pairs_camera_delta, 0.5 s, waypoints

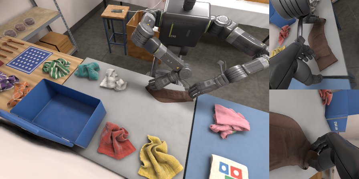R 134 -26 847, -37 5 93, -78 52 -34, 24, tips 15 27 124, 21 66 126, 4 67 125, -13 67 122, -28 68 109. L 381 21 775, 0 55 84, 100 -1 1, 55, tips 14 -12 125, 21 -82 125, 4 -82 126, -13 -82 122, -28 -85 109. Base. Camera 1514, 0 -54 -84

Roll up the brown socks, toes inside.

R: position x=+3 y=-5 z=-16 rotation rx=-4.4 ry=+2.6 rz=-3.5 grip=+19 thumb thumb_x=+0 thumb_y=-11 thumb_z=+0 index index_x=+0 index_y=+11 index_z=+0 middle middle_x=+0 middle_y=+11 middle_z=+0 ring ring_x=+0 ring_y=+11 ring_z=+0 little little_x=+0 little_y=+11 little_z=+0 | L: position x=+0 y=+0 z=+0 rotation rx=+0.0 ry=+0.1 rz=+0.0 thumb thumb_x=+0 thumb_y=+0 thumb_z=+0 index index_x=+0 index_y=+0 index_z=+0 middle middle_x=+0 middle_y=+0 middle_z=+0 ring ring_x=+0 ring_y=-1 ring_z=+0 little little_x=+0 little_y=+0 little_z=+0 | base forward=+0 left=+0 turn_left=+0.0
